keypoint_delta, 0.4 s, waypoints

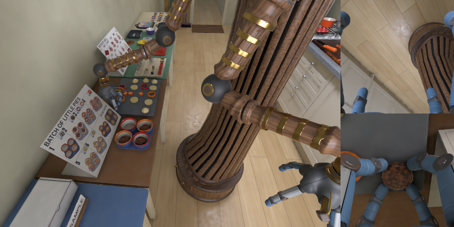R -409 809 863, 0 100 0, -82 0 -57, 55, tips 0 -37 179, 38 0 179, 0 38 179, -38 0 178. L 431 618 193, 0 100 0, -100 0 -10, 195, tips 0 110 179, 110 0 179, 0 -110 179, -110 0 179. Base. Camera 841, -1 72 70, 100 1 0

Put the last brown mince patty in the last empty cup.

R501498500484501490514500511t500505498i492500497m500493497r507500497 L500500500500500500500500500 B500500500
